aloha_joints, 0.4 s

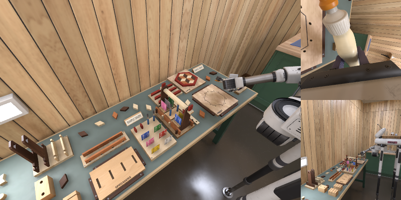R joints 91 106 -108 134 -144 100 18, 587 -355 142, 21 -86 -47, 37 -38 85, 37. Torso joints 674. Base. Camera 258 570 809, 58 -37 -72, -57 -82 -4
[1.594, 1.847, -1.881, 2.338, -2.505, 1.742, 0.312, 0.33, 0.674, 0.000, 0.000, 0.000]

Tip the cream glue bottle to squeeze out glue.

[1.582, 1.755, -1.787, 2.144, -2.497, 1.667, 0.934, 0.31, 0.674, 0.000, 0.000, 0.000]
